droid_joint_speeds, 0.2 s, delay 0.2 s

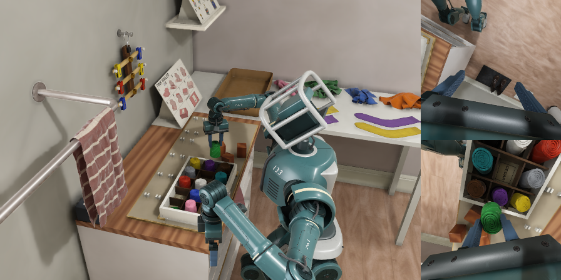R joints 77 93 -67 121 -84 99 -75, 321 -416 171, -1 -1 -100, 97 23 -1, 39. L joints 113 72 -82 115 -69 113 -132, 351 328 290, -1 -1 -100, 0 100 -1, 110. Torso joints 371. Base. Camera 379 1163 1210, -2 -84 -54, -100 2 0

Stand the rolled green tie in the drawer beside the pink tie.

[0.28, -0.79, -0.28, -0.15, -0.11, 0.07, 0.47, 0.65, -0.01, 0.01, -0.01, 0.02, -0.01, -0.02, 0.00, 0.00, 0.009, 0.000, 0.000, 0.00]
